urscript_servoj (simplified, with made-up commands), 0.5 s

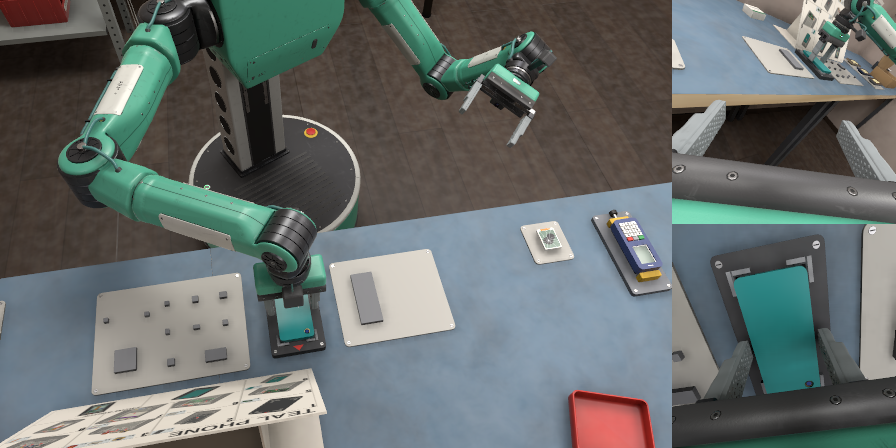R joints 94 47 -85 76 -89 98 -124, 690 -364 853, -1 0 -100, 44 90 -1, 65. L joints 32 23 0 108 -92 78 -15, 615 176 915, 36 -92 -19, -85 -40 34, 110. Torso joints 434. Base. Camera 1087 -583 1755, -45 35 -82, 60 80 2
right: servoj([1.6347, 0.8132, -1.4877, 1.3294, -1.5617, 1.7105, -2.1645])
right: rq_move(104)
left: servoj([0.5560, 0.3930, 0.0025, 1.8924, -1.6068, 1.3690, -0.2672])
left: rq_move(0)
set_torso([0.434])
set_base([0.000, 0.000, 0.0000])

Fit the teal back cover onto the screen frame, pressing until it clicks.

right: servoj([1.6594, 0.8076, -1.4787, 1.3193, -1.5518, 1.7422, -2.1673])
right: rq_move(23)
left: servoj([0.5548, 0.3929, 0.0028, 1.8923, -1.6067, 1.3688, -0.2683])
set_base([0.000, 0.000, 0.0001])
